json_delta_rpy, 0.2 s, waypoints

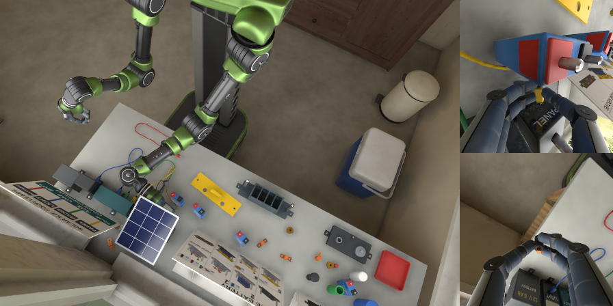R 530 -307 888, 3 2 -100, -65 76 0, 4, tips 0 -10 146, 12 11 146, -12 12 147. L 645 233 806, 4 63 -77, 9 77 63, 6, tips 0 16 144, 12 -7 146, -12 -6 147. Base. Camera 781 481 2175, -34 -12 -93, -52 85 8

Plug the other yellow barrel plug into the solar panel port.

{"right": {"position": {"x": -0.2, "y": -0.2, "z": 0.0}, "rotation": {"roll": -0.1, "pitch": 0.0, "yaw": 0.0}, "grip": 0.00, "thumb": {"thumb_x": 0.0, "thumb_y": 5.8, "thumb_z": -2.2}, "index": {"index_x": 0.0, "index_y": -3.3, "index_z": -1.2}, "middle": {"middle_x": 0.0, "middle_y": -7.6, "middle_z": -2.8}}, "left": {"position": {"x": -0.5, "y": 3.0, "z": -1.2}, "rotation": {"roll": -0.4, "pitch": 1.4, "yaw": -0.2}, "grip": 0.00, "thumb": {"thumb_x": 0.0, "thumb_y": -15.3, "thumb_z": -6.1}, "index": {"index_x": 0.0, "index_y": 12.8, "index_z": -6.0}, "middle": {"middle_x": 0.0, "middle_y": 15.1, "middle_z": -7.1}}, "base": {"forward": 0.0, "left": 0.1, "turn_left": 0.0}}
